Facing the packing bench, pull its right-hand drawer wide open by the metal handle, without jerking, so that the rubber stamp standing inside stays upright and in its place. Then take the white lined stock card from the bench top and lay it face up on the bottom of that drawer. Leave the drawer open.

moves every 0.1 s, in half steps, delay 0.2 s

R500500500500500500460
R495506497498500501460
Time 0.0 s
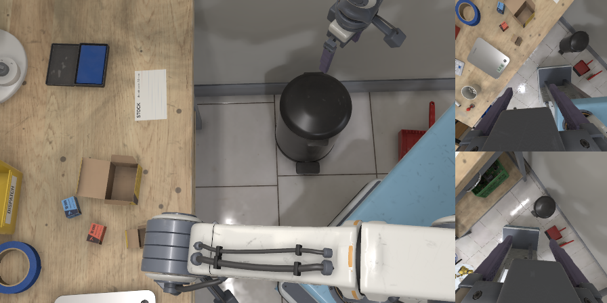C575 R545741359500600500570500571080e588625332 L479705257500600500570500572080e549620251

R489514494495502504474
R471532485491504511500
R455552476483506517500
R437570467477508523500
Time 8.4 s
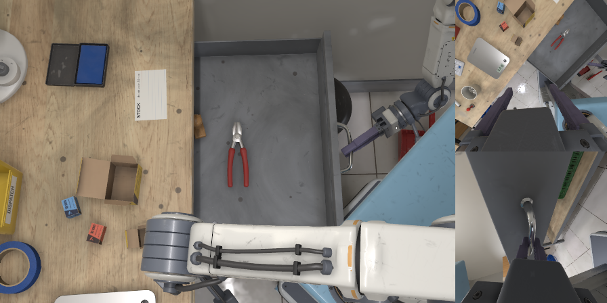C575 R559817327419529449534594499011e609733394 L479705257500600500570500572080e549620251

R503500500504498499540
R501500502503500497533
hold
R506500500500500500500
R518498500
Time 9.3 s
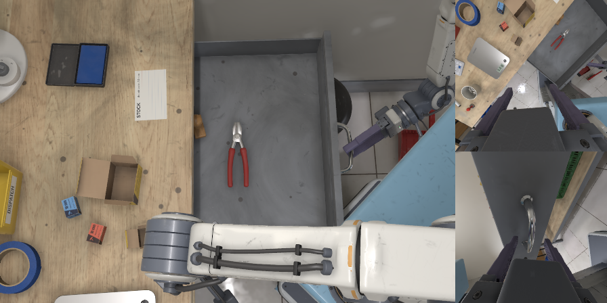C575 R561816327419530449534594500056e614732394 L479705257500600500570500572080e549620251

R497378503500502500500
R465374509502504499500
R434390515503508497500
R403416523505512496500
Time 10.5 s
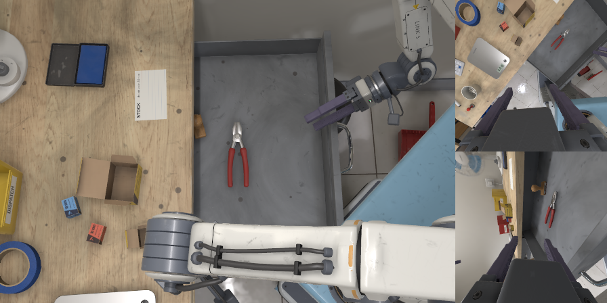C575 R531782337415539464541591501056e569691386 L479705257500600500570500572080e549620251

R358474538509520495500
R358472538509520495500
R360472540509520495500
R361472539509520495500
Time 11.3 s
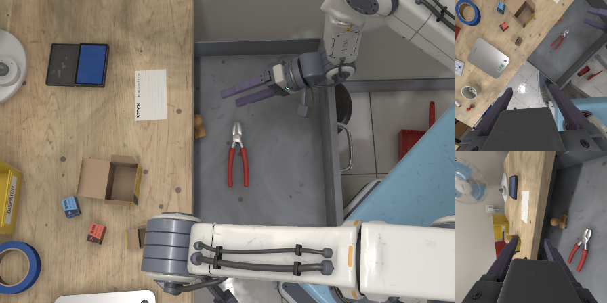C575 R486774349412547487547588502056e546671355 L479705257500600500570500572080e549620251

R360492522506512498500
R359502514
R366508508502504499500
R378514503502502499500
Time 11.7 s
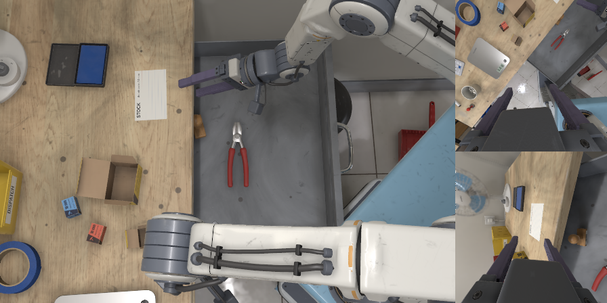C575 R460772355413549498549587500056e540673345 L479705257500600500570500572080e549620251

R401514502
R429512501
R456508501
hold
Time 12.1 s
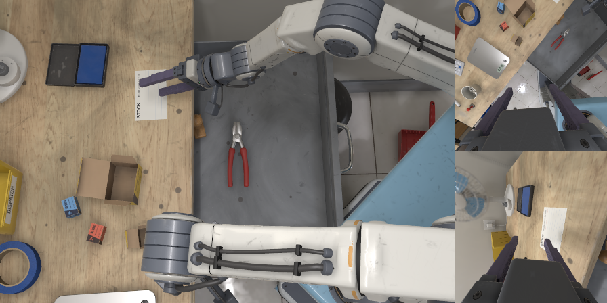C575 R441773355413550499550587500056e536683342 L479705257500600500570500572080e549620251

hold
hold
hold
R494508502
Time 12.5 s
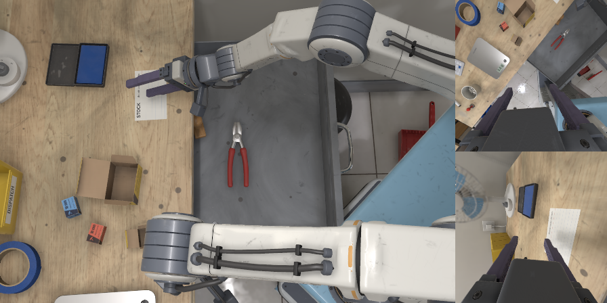C575 R437774355413550499550587500056e535685342 L479705257500600500570500572080e549620251

R488518508
R479532513
R476538515
R481538511
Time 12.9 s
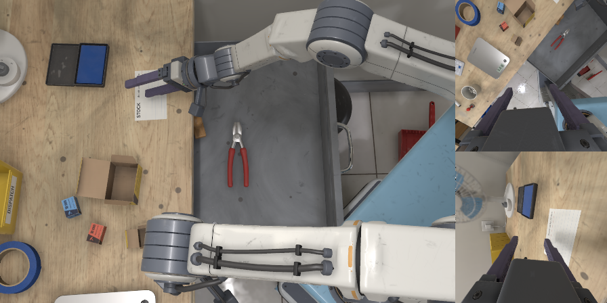C575 R435776356413550499550587500056e535688342 L479705257500600500570500572080e549620251

R491530508
R505518503
R520508501
R543508500
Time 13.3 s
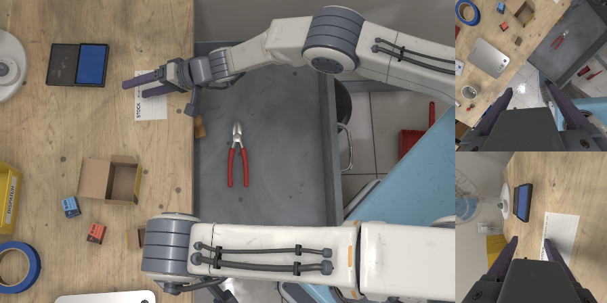C575 R433781358413550499550587501055e534695343 L479705257500600500570500572080e549620251

R562508501
R578508501
R585508500
R584508499
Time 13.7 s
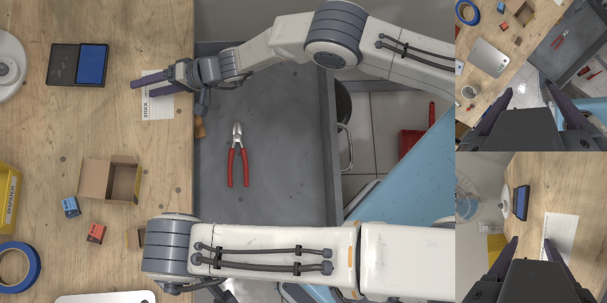C575 R440781358413549499549587500055e535690344 L479705257500600500570500572080e549620251

R577508500
R561508500
R545506500
R531496499
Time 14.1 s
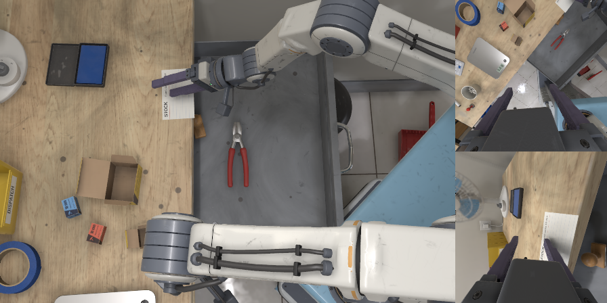C575 R451781358413549499549587501055e537685346 L479705257500600500570500572080e549620251

R526486499500500500500
R540480500499498511500
R561478503498496525500
R582484503499496535500
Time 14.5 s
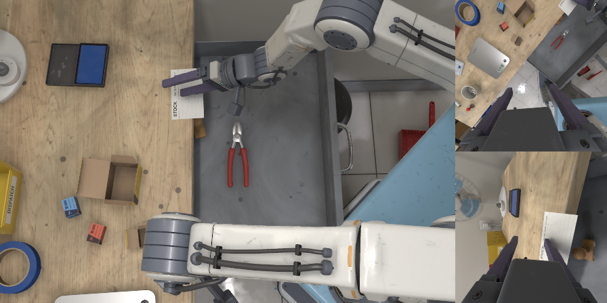C575 R457779358412548499548588501056e539681348 L479705257500600500570500572080e549620251

R590494503500496543500
R581512501499496538500
R562532501499498530500
R538540501499498520500
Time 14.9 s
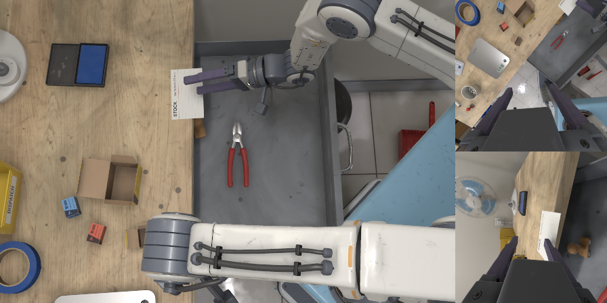C575 R469778358405531497531595501056e540684353 L479705257500600500570500572080e549620251

R518538500
R507526499
hold
hold
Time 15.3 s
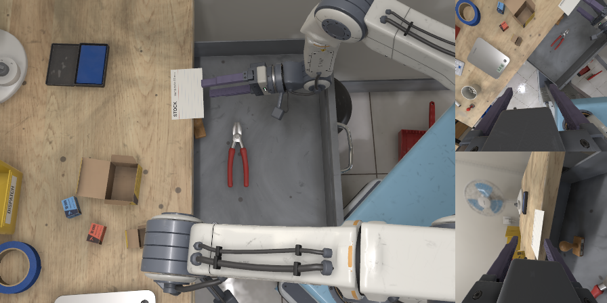C575 R475784359402521496521598501056e541696359 L479705257500600500570500572080e549620251

hold
hold
R490500501
R479502500
R463502500
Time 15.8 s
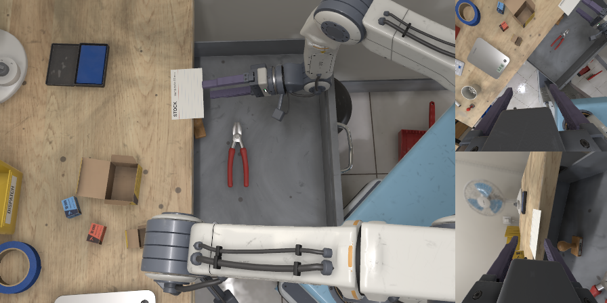C575 R475785358402521496521598501056e541699359 L479705257500600500570500572080e549620251

R455502500
R459500499
R470500499
R483500499
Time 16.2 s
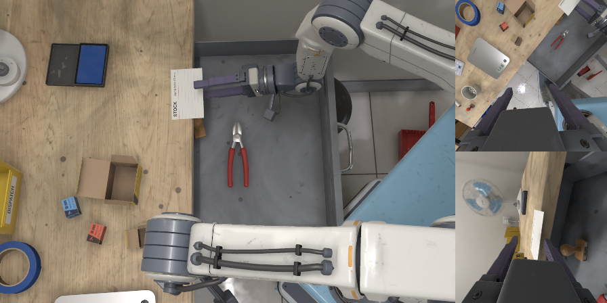C575 R469785359402520496520598501056e540699357 L479705257500600500570500572080e549620251

hold
hold
R500500500500500500460
R500500500500500500460
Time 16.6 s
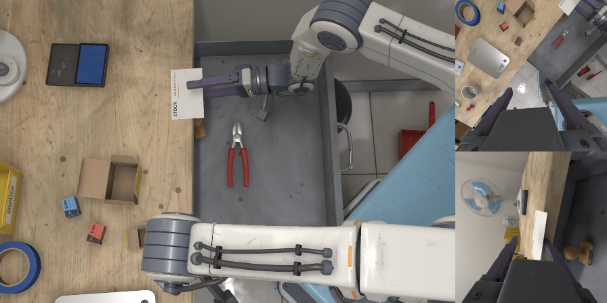C575 R466785358402521496521598501056e539700355 L479705257500600500570500572080e549620251

R500500500500500500460
R500500500500500500484
hold
hold
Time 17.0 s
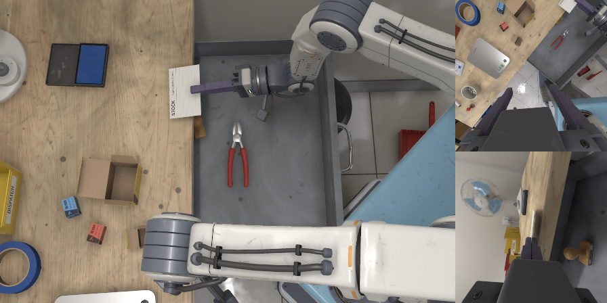C575 R466785358402521496521598501000e539700355 L479705257500600500570500572080e549620251

R511496501
R524492500
R549482502
R572476504500500497500
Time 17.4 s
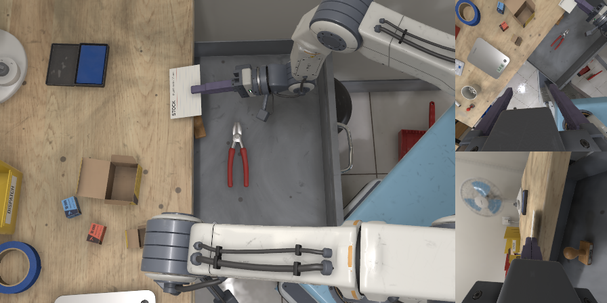C575 R467785358402521496521598501000e539700356 L479705257500600500570500572080e549620251

R587484512501502489500
R588498522500502479500
R570520535501502467500
R550538542501502459500
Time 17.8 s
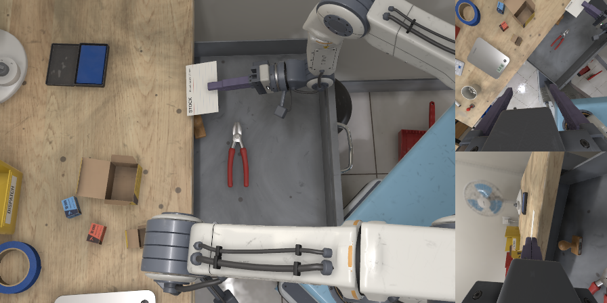C575 R478782360403524496524597501000e542695360 L479705257500600500570500572080e549620251

R531552547502502453500
R521558548502502451500
R516562549502502451500
R516570549500502452500
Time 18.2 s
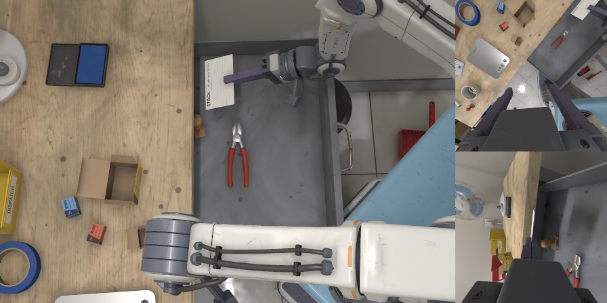C575 R487790367412548498548588501000e547686365 L479705257500600500570500572080e549620251

R514586543501502459500
R510600533501502467500
R506600519
R504590507
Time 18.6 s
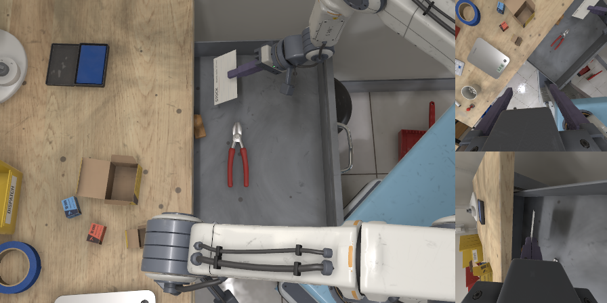C575 R489801374425566499566575501000e548685366 L479705257500600500570500572080e549620251

R503568503
R501546502
R500524500
hold
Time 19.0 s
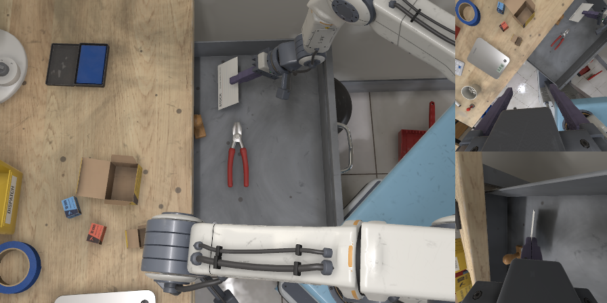C575 R489815375429570499570571501000e547697367 L479705257500600500570500572080e549620251

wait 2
R500500500
hold
R500500500499500498532
hold
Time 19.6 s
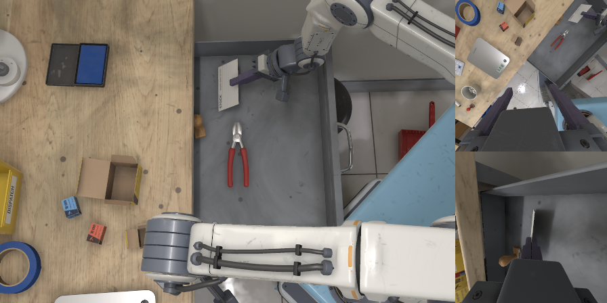C575 R489817375429570499570571501000e546700367 L479705257500600500570500572080e549620251

hold
hold
R503504500
R508512501
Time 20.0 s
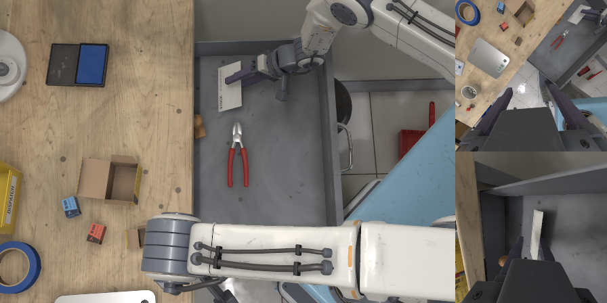C575 R489817375429571499571571500032e546700367 L479705257500600500570500572080e549620251

R516522500
R524528500
R533526501
R541518501
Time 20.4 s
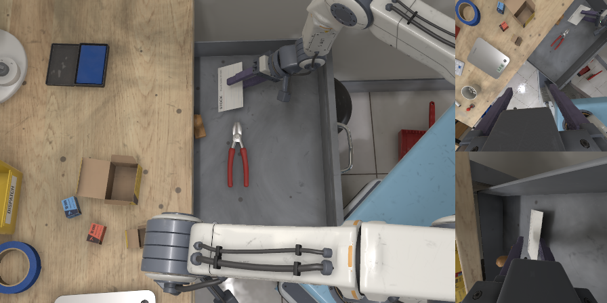C575 R491819375429571499571571500032e547701367 L479705257500600500570500572080e549620251

R540496500
R531466499
R518432500500500500540
R506400500500500500540
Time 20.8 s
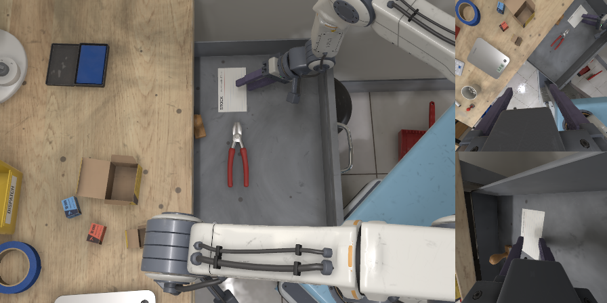C575 R497821375429571499571571500032e549704370 L479705257500600500570500572080e549620251

R497376500500500500527
R492364499
R490364498
R492374499500500500500
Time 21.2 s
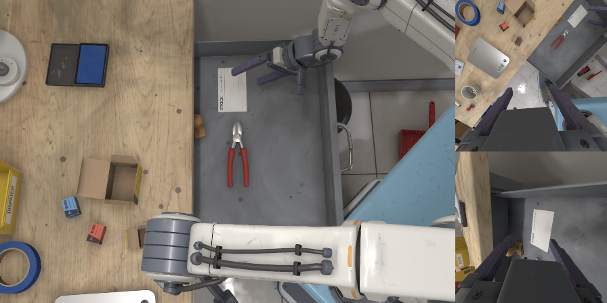C575 R498802376429571499571571500080e551684369 L479705257500600500570500572080e549620251

R492396499
R494424500
R496452498
hold
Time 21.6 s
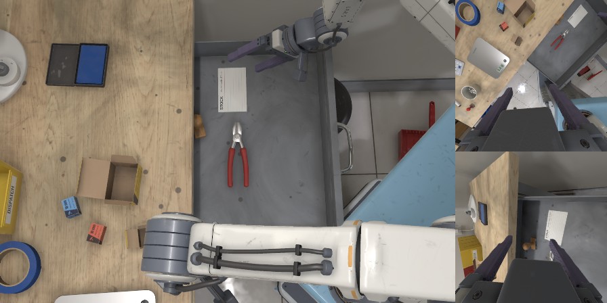C575 R496785376429571499571571500080e554670366 L479705257500600500570500572080e549620251

hold
hold
hold
hold
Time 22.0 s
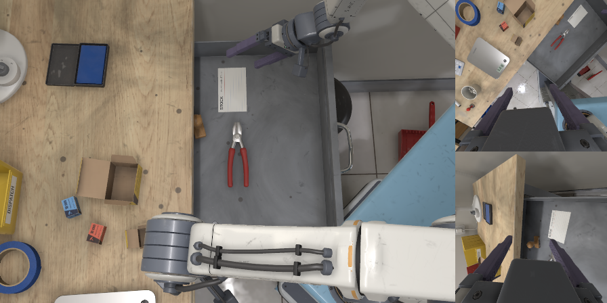C575 R496781375429571499571571500080e556665364 L479705257500600500570500572080e549620251

hold
hold
hold
hold
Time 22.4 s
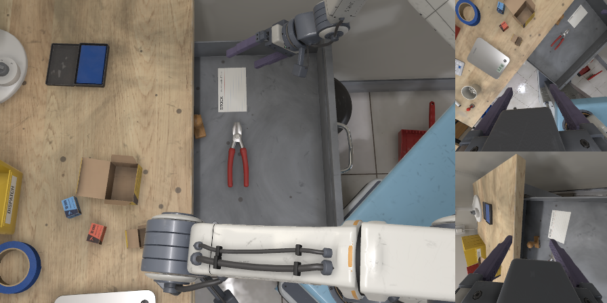C575 R496781375429571499571571500080e556665364 L479705257500600500570500572080e549620251

hold
hold
hold
hold
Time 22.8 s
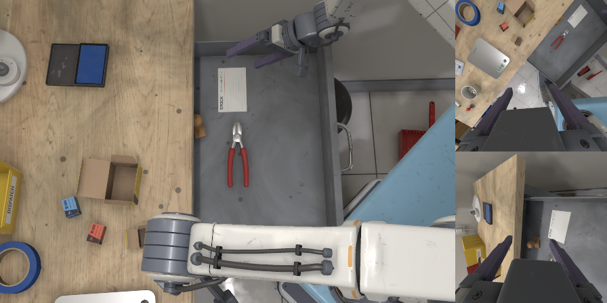C575 R496781375429571499571571500080e556665364 L479705257500600500570500572080e549620251

done
